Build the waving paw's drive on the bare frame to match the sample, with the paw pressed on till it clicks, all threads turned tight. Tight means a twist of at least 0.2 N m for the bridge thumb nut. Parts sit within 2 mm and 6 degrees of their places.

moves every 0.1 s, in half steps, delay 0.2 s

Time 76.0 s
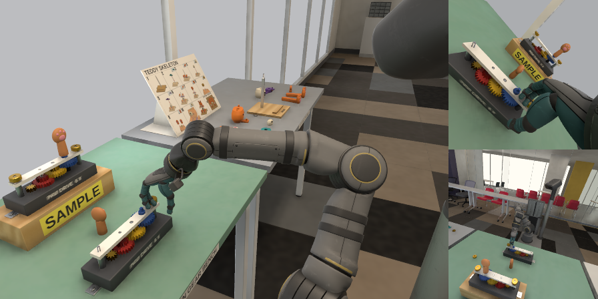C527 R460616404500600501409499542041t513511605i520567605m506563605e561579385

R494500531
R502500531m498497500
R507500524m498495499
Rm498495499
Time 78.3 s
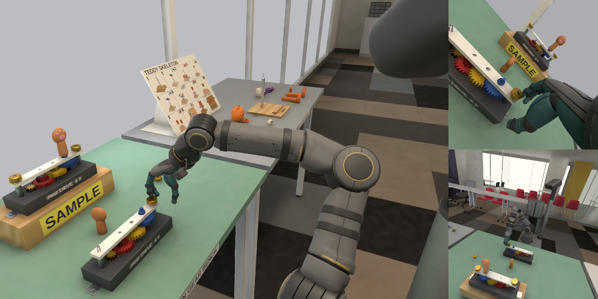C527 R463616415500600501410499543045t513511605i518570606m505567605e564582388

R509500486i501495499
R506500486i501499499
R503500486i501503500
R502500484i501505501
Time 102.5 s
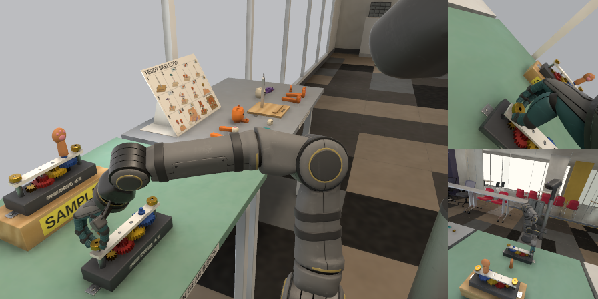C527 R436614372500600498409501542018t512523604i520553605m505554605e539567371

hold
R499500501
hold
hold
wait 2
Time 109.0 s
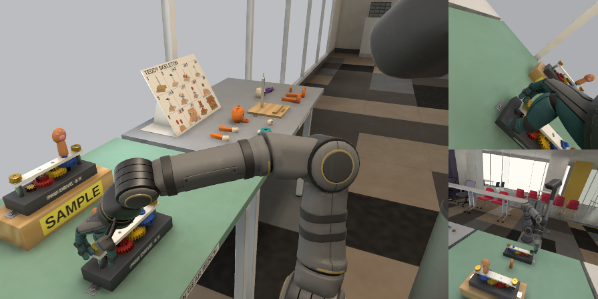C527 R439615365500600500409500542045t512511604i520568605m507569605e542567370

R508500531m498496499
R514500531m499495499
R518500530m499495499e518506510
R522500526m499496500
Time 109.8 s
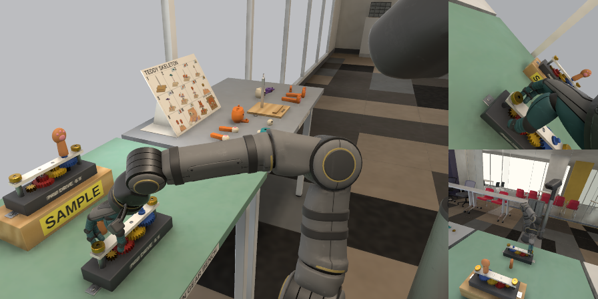C527 R443616374499600500409499542047t512511604i521573605m505567605e547569374

R517500472i500490499
R508500465i501490499
R498500463i502494499
R491500464i502499500
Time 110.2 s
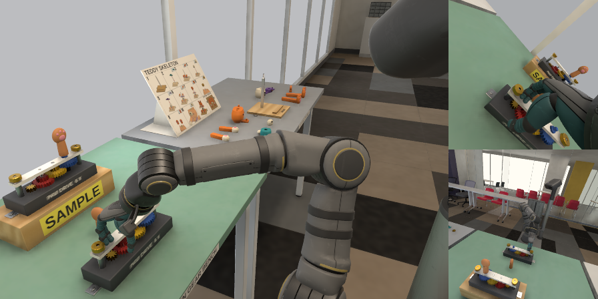C527 R447616372499600500410499543043t512511604i517565605m506568605e550570375

R485500467i502502501
R479500467i501505501
R474504473i500505501m502505501
R468504484m502508502
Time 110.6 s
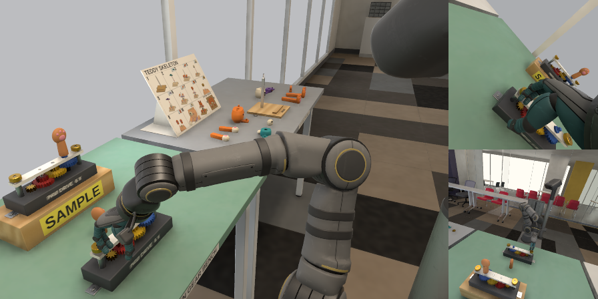C527 R446615367499600500410499543039t512511604i520563605m504562604e548569373

R466506497i500502500m502509502
R466504508m501510502
R473504521m500510502
R481500527m500507501
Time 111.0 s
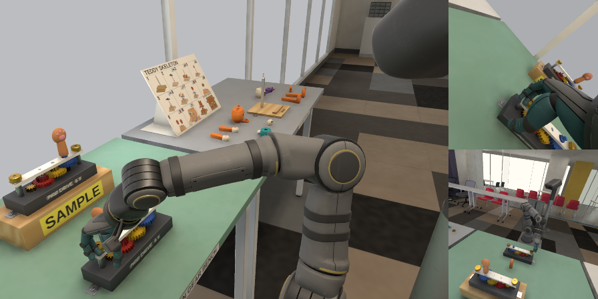C527 R441615364499600501409499542042t512511604i520567606m506564605e543567369

R492500532m499504500
R502500531m499501499
R507500527m499496499
Rm499495499
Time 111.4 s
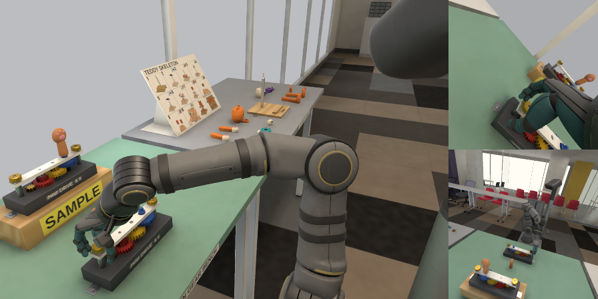C527 R439616368500600500409500542047t512511604i520568605m506573606e542567369

Rm500495500
Rm500495500
hold
Ri499499500m500495499
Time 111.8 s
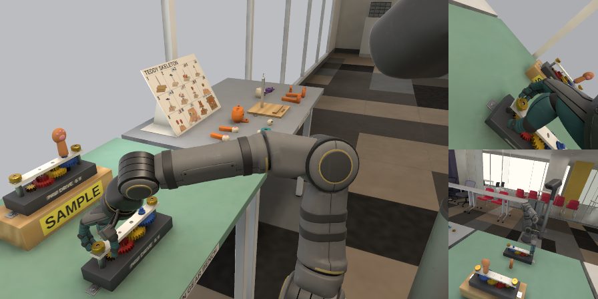C527 R439616371499600500409499542045t512511604i520568605m506570606e543567370

hold
R504498501m500495499
R507498504m499494499
R510498507
R511500512i499498500
R511500512i499496500m500494499
R513500510
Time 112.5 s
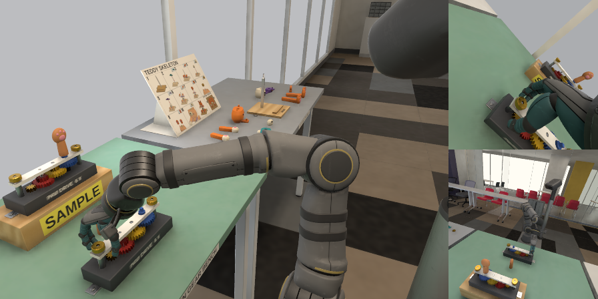C527 R440616371499600500409499542046t512511604i520570605m505569605e543568371

R514498509i499493499
R515498510i499491499
R517498509i499489499m500501500
R517500506i499488499m500503500
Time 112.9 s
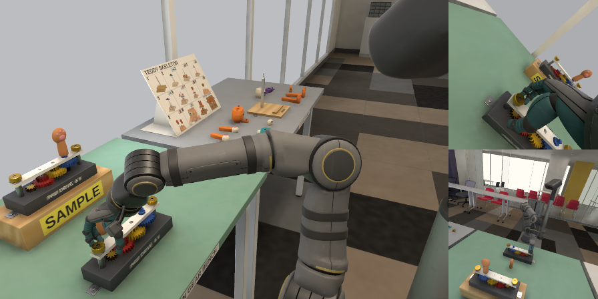C527 R441616373499600500409499542045t512511604i520574605m505564605e545568372

R517500500i499487499m500504500
R516498496i499486499
R514498492
R513498488i501491500m500501501
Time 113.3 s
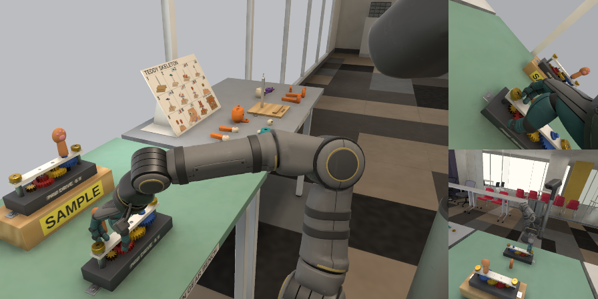C527 R444616375499600500409499542045t512511604i519571605m505566605e547569374

R510500487i501497500
R507500485i502499500
R504500487i502503501
R502500484i502505501
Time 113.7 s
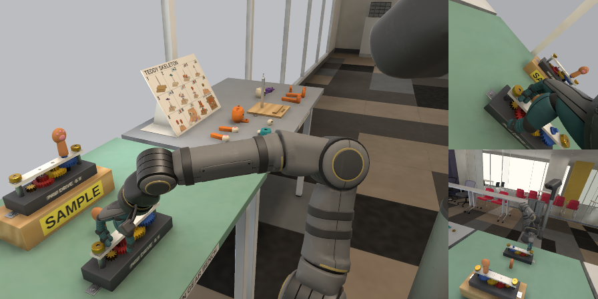C527 R446615373499600500409499542040t512511604i519559604m505568605e549570375

R500500486i501506501
R497502486i501507501
R496502487i501507501e496494487
R495502486i501507500
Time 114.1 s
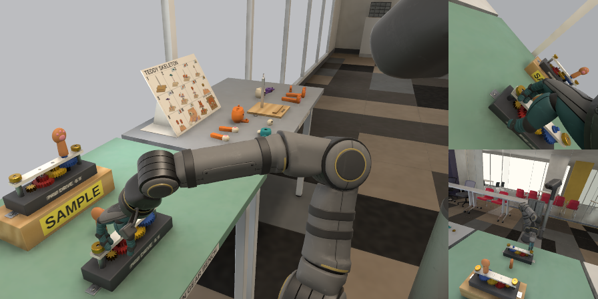C527 R447615370499600500409499542041t512511604i520562605m505568606e550570375

R492502486i501508500
R490502484
R489502486i501507500
R488502487m502504500
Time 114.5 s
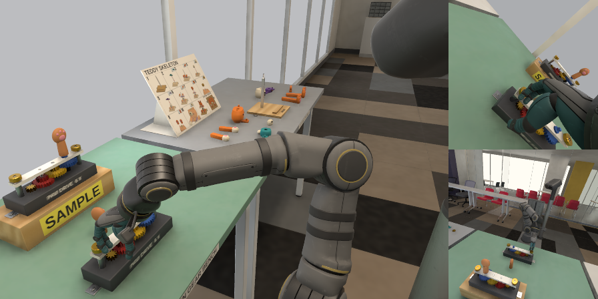C527 R447615369499600500409499542042t512511604i520565605m504566605e549569373

R486502488
R485502490i500501500m502508501
R483502491i499497500m503510502
R483504494i499496500m503511502
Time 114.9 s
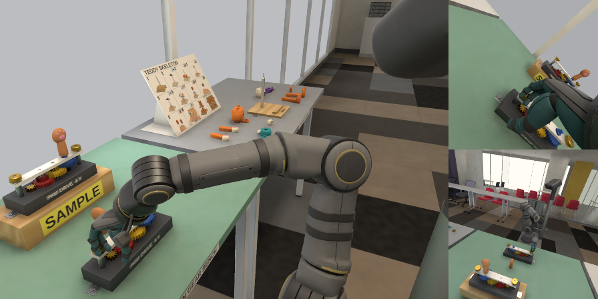C527 R445615366499600500410499543043t512511604i521572605m504561604e547568371

R482504498m502512502
R482504501m501513502
R482504504m501514502
R483504508m501514502
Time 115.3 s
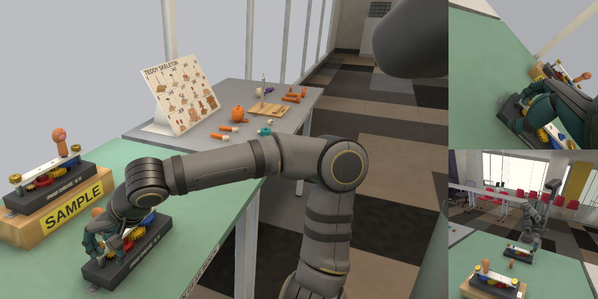C527 R443615364499600500409499542042t512511604i520568605m507563604e545567370

R484502512
R488502514m499506501
R491500514m498501500
R495500515m497496500
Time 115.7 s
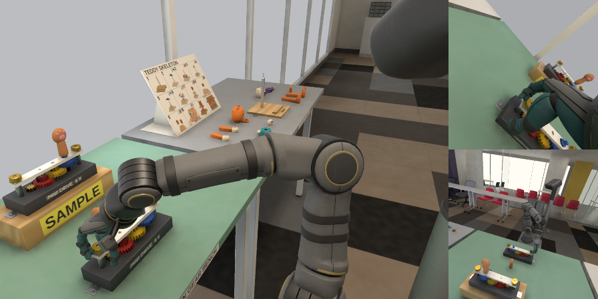C527 R440616365499600500409499542048t512511604i520568605m508576606e543567368

R497498517m498492499
R497500517m498491499
R500500517m498490499
R503500517m498490499
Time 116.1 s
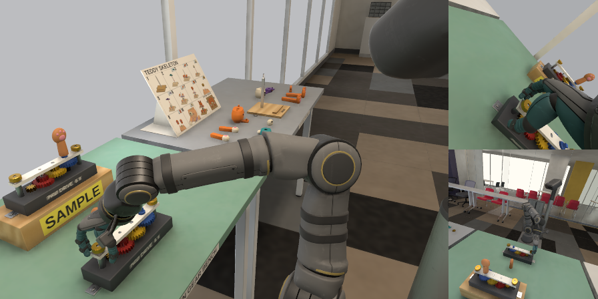C527 R439616367499600500409499542048t512511604i520568605m506575606e543567368

R505500517m498490499
R508500517m499490498
R510500516m499489498
R511500514m499489498
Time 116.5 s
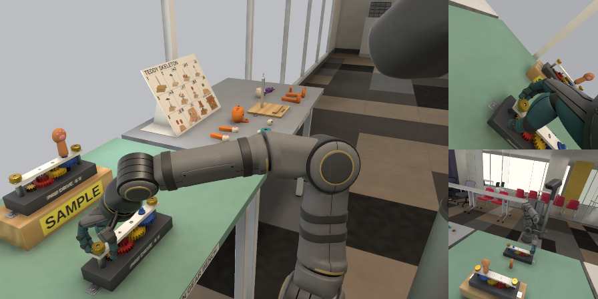C527 R439616369499600500409499542047t512511604i520568605m505572606e543567369

R511500514
R512498513i499496500m500491498
R514498512i499494499
R514500509i499492500m501497499
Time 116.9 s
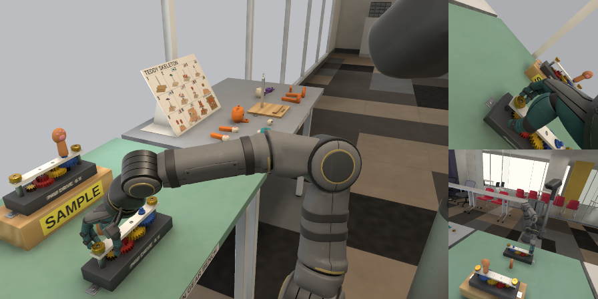C527 R440616372499600500409499542045t512511604i521572605m504565605e544568371

R515500507i498490499m501502500
R517500506i498489500m501506502
R517500503i498487499m501506501
R517500500i499486499m500505501
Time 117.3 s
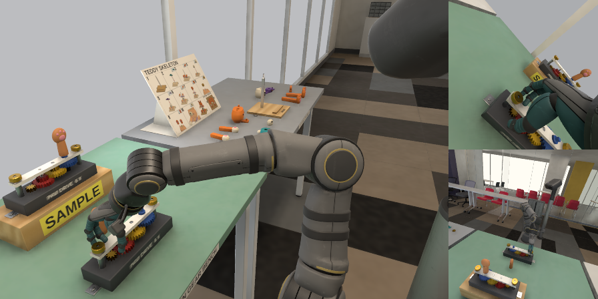C527 R442616374499600500409499542044t512511604i520574605m505562604e546568372

R516498496i500486499
R514498492
R510500487i501496500
R509500486i502499500
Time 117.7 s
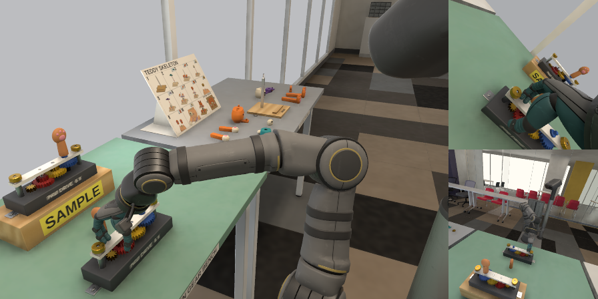C527 R445616374499600500409499543042t512511604i518563605m505567605e549569374

R506500486i502503501
R503500486i502504501
R502502484i502505501
R499502484i502506501
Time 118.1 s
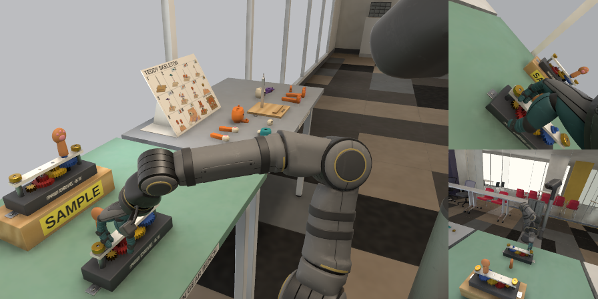C527 R447615372499600500409499542040t512511604i520561605m505568605e550570374

R496502484i501507500
R495500486i501507500
R495500486i501508500
R492500486
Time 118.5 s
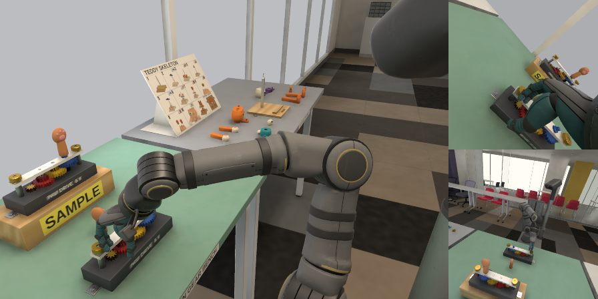C527 R447616369499600500409499542042t512511604i520563605m505568605e549569373

R489500486i501507500
R488500487m502502501
R486502488m502504501
R485502490i500503500m502506501
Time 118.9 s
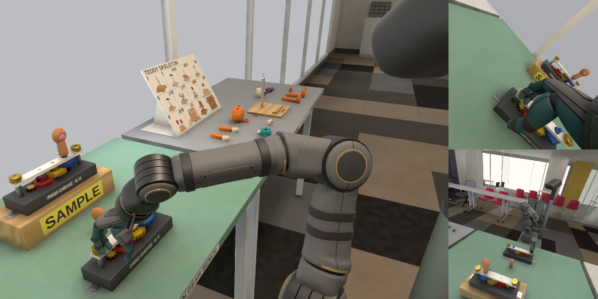C527 R446615367499600500409499542042t512511604i521569605m504564604e548569372

R485504490i499499500m502508501
R483504491i499497500m502510502
R483504494i499496500m503512502
R482504495m503513503
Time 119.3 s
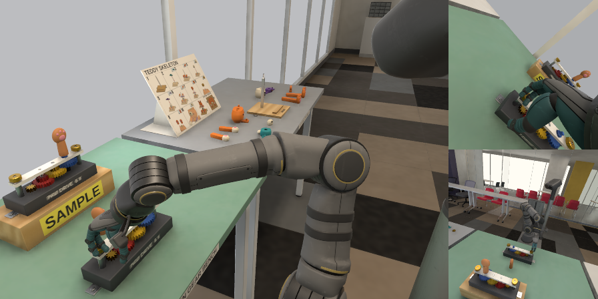C527 R445615365499600501410499543042t512511604i521571605m505561604e547568371

R482504501m502514502
R482504504m501515502
R483504511m501514502
R487502515m500513502
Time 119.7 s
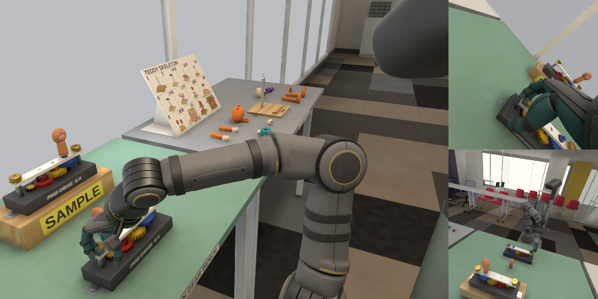C527 R442615364499600500409499542043t512511604i520568605m507565605e544567369

R490502515e493496487
R493500515m498501500
R495500515m498494499
R497498517m498491499
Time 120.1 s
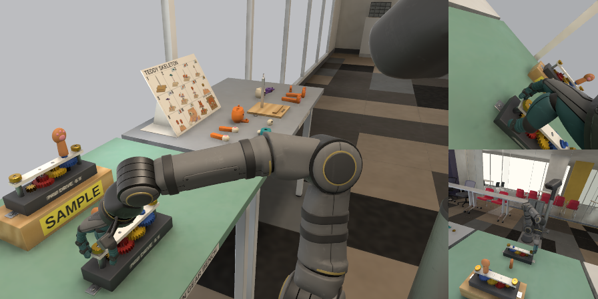C527 R440616366500600500409500542049t512511604i520568605m508578607e543567368

R498500516m498491499
R501500516m498491499
R505500517m498491498
R507500519m498490498
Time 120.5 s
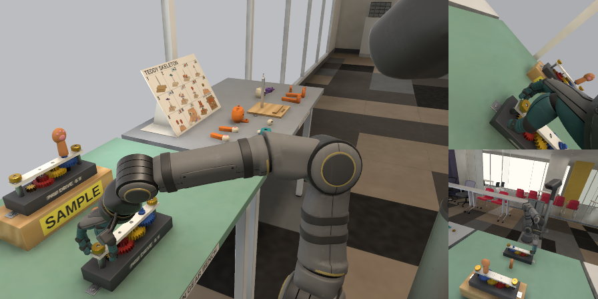C527 R439616368499600500409499542047t512511604i520568605m507573606e543567368

R508500517
Rm499489498
R504500507m499489498
Rm499488498
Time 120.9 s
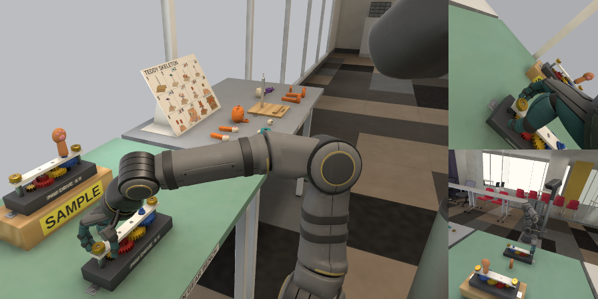C527 R439616370499600500409499541047t512511604i521568605m506572605e543567369

Ri499498500
Rt500501500i499499500m499493499
R501500501500496500500t500505500i499500500m500499500
R500500503500486500500m501501500
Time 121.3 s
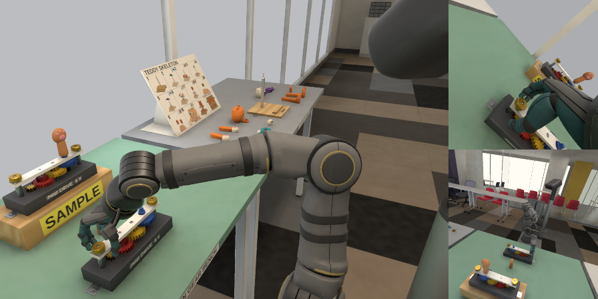C527 R439616371499600500409499542046t512511604i521569605m505569605e543567369

R496500504500472500500
R493500504500462500500i500497500m500497500
R489500505500454500500t501508499i500494500m500493499
R489500505500452500500t502517496i499489499m500489498
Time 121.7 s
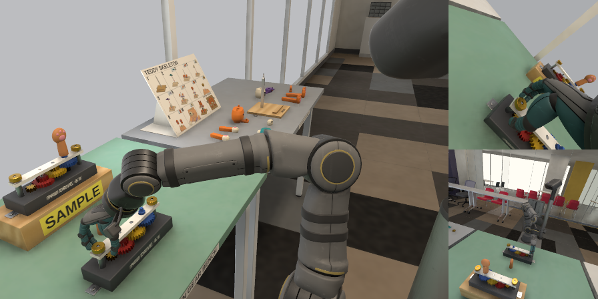C527 R439616371499600500405499533042t512515604i520569605m505571605e543568372

R489500508500452500500t502520494i499488498m500488497
R490500507499454499500t501516496i499490499m500490498
R490500507499460499500t498487503i501502501m500500502
R489500505500466500500t497485503m500502502
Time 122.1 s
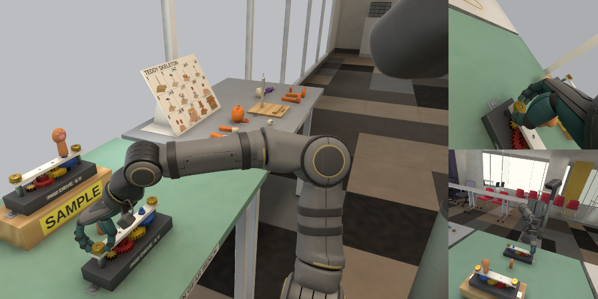C527 R437616372499600500400499505020t515528602i519560604m505561604e542573382

R493500504500478500500t497485502i501504501m500503502
R497500503t499494500i500502500m500502500
Rt500501500
hold
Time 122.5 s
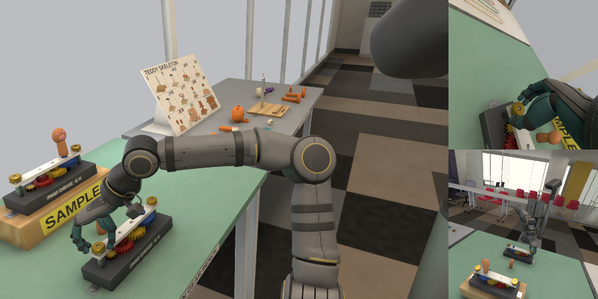C527 R436616373500600500401500487036t512514605i520562606m505562606e539576387

Ri500499500
Rt500502500m500499500
R499500499t500505499i500498499m500498499
R499502499t500502500i500499500m500499500
Rt500506500i500494500m500494500
Rt500510500i500489500m500489500
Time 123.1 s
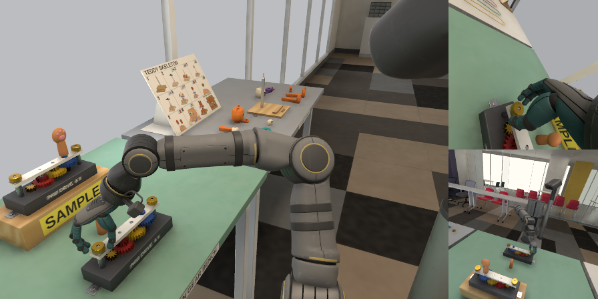C527 R436616373500600500401500486031t513518604i520561605m505561605e539576387

Rt500504500i500498500m500498500
Rt501513496i499497498m500497498
Rt502524491i498493497m500493496
Rt503530486i498488495m499488494
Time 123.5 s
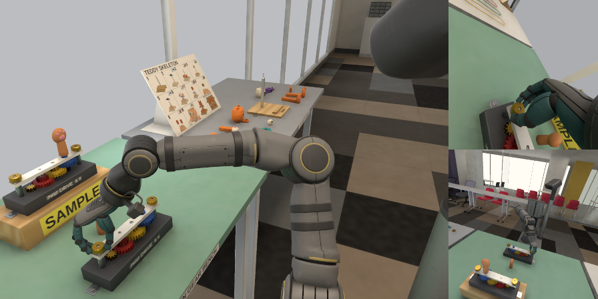C527 R436616373500600500401500486022t513521605i520556605m505556605e539576387

R496498501500506500500t503528487i499488496
R496498501500514500500t503529487i499486496m500487495
R496498501501524501500
R496498501501528501500
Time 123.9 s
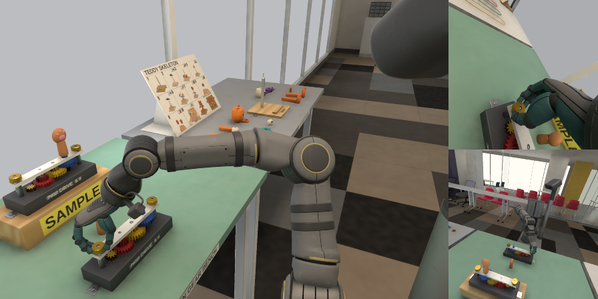C527 R436616373500600500401500488018t513524604i520555604m504554604e540575386

R497498500500528500500t503530487
R497498500500528500500
R497498500499528501500
R496498501500528500500
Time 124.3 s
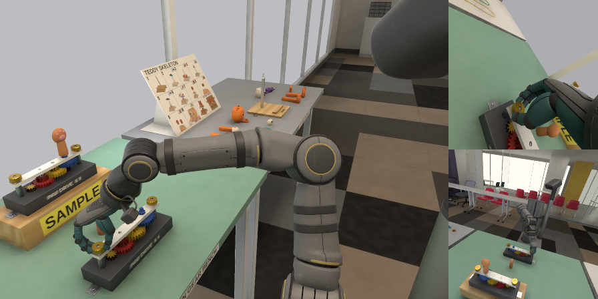C527 R436616372500600500400500503017t511524604i521553605m506554604e541572380

R497498503500528500500t508530487
R497498503500530500500
R497498503501530501500
R497498503501530501500
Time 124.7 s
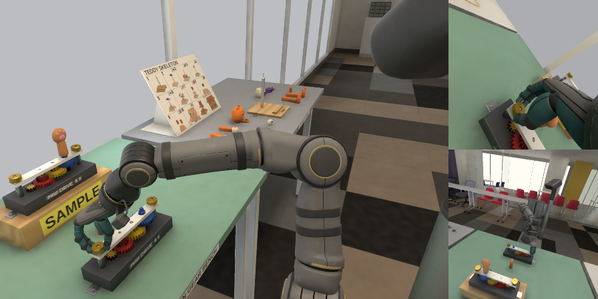C527 R436616372500600500402500519017t509524604i521553604m506555604e541569374

R497498503500528500500
R497498503500528500500t510531486m498487494
R497498503500522500500
hold
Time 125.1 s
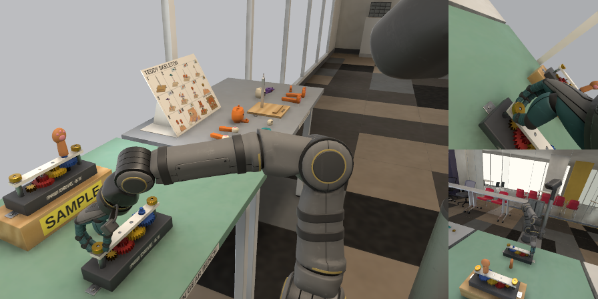C527 R436616372500600500406500533017t509524604i521553604m506555604e540567370

hold
hold
hold
R497498503500508500500
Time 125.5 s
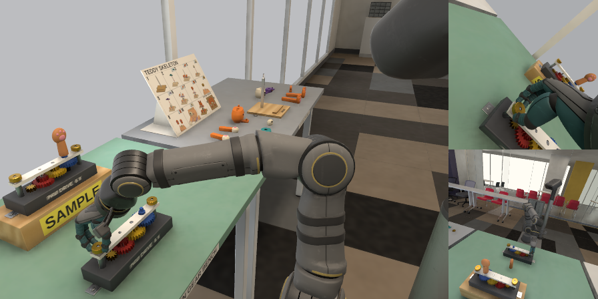C527 R436616372500600500409500541017t510524604i521553604m504554604e539566367

R497498503500516500500t511531486
R497498503500524500500
R497498503500526500500
R497498503500526500500
R497498503500526500500
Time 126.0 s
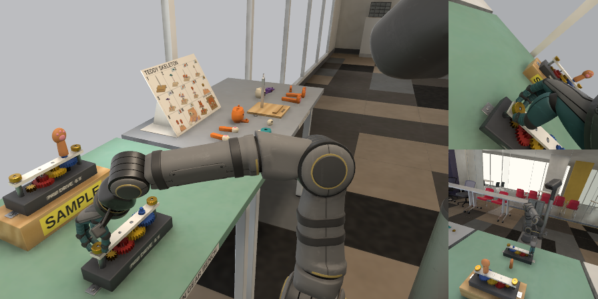C527 R436616372500600500413500549017t510524604i521553605m504554604e538565364

R497498503500526500500
R497498503501528501500t512531486i497488495
R497498503501522501500
hold
